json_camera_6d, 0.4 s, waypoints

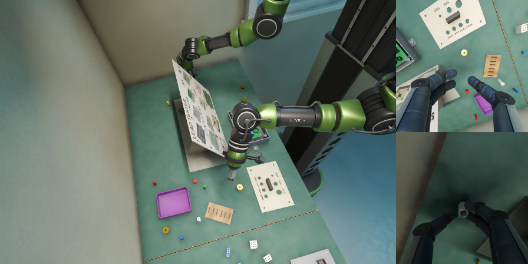R -54 -296 1237, 10 52 85, 74 53 -41, 10, tips 0 -14 145, 12 13 147, -12 13 147. L 129 130 798, 9 52 85, -35 82 -46, 20, tips 0 19 145, 12 -18 146, -12 -18 147. Base. Camera 926, -9 -52 -85
{"right": {"position": [-0.054, -0.296, 1.237], "rotation": [0.662, -0.670, 0.335, 0.743, 0.529, -0.410], "gripper": 0.010, "thumb": [0.000, -0.014, 0.145], "index": [0.012, 0.013, 0.147], "middle": [-0.012, 0.013, 0.147]}, "left": {"position": [0.129, 0.130, 0.798], "rotation": [0.932, 0.254, -0.257, -0.350, 0.815, -0.461], "gripper": 0.020, "thumb": [0.000, 0.019, 0.145], "index": [0.012, -0.018, 0.146], "middle": [-0.012, -0.018, 0.147]}, "base": [0.000, 0.000, 0.000]}

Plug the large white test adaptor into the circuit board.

{"right": {"position": [-0.053, -0.346, 1.132], "rotation": [0.662, -0.670, 0.335, 0.743, 0.529, -0.409], "gripper": 0.000, "thumb": [0.000, -0.010, 0.144], "index": [0.012, 0.009, 0.145], "middle": [-0.012, 0.009, 0.146]}, "left": {"position": [0.129, 0.130, 0.798], "rotation": [0.932, 0.255, -0.257, -0.350, 0.816, -0.461], "gripper": 0.021, "thumb": [0.000, 0.019, 0.145], "index": [0.012, -0.018, 0.146], "middle": [-0.012, -0.018, 0.147]}, "base": [0.000, 0.000, 0.000]}
